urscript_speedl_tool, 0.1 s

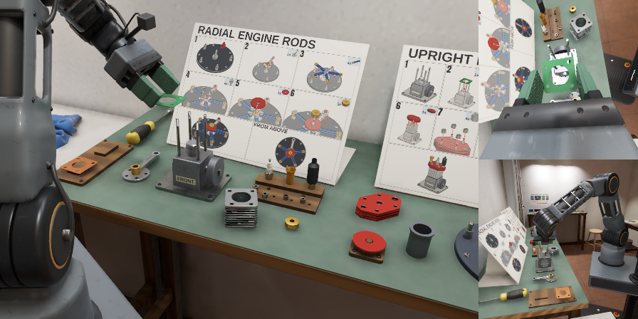R -145 297 816, 71 64 -28, -37 1 -93, 58. Base. Camera 488, 1 48 88, 100 -2 0

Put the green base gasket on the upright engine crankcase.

speedl(in_tool([0.044, 0.013, 0.080, 0.00, 0.00, 0.00]), a=5)
rq_move(106)
set_base([0.000, 0.000, 0.00])
